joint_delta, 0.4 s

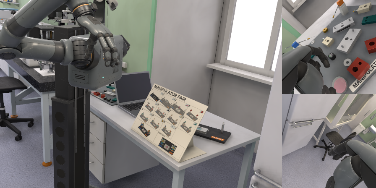R joints 107 142 -74 112 -72 87 -173, 338 -447 532, 0 1 -100, 98 -19 0, 96, tips 17 -13 122, 29 106 123, 6 107 125, -18 107 121. L joints -49 16 108 53 73 -82 -78, -353 600 51, 0 0 -100, -61 -79 0, 29, tips 17 -15 108, 27 -77 109, 6 -44 75, -13 -40 66. Torso joints 680. Base. Camera 813 -1224 715, -37 88 -31, 91 41 7

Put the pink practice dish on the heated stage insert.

Rt500500500i500500500m500500500r500500500 L501520490439501524463500t500500500i500500500m500500501r500500500 B500500500
